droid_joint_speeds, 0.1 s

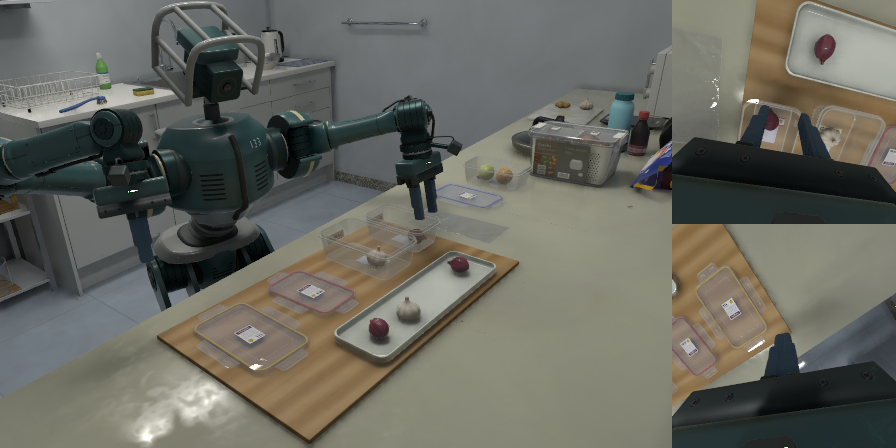R joints 136 64 -109 108 -78 95 50, 442 -322 172, 30 -5 -95, -14 -99 0, 0. L joints 109 52 -91 98 94 -96 -122, 498 268 106, 20 4 -98, 22 -98 1, 42. Torso joints 248. Base. Camera 1276 -529 569, -74 53 -41, 59 81 -4

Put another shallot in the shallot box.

[0.00, 0.00, 0.00, 0.00, 0.00, 0.00, 0.00, 1.00, -0.17, -0.66, 0.01, -1.05, -0.19, 0.13, -0.30, 0.62, 0.000, 0.000, 0.000, 0.00]
